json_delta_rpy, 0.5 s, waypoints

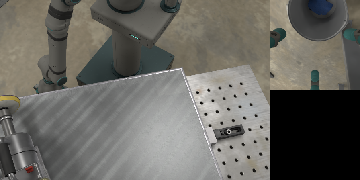R 511 -150 502, 26 -4 -97, -8 99 -6, 130, tips 0 -75 179, 64 37 179, -65 37 179. Camera 801 496 1819, -40 -21 -89, -53 85 4

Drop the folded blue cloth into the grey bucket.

{"done": true}
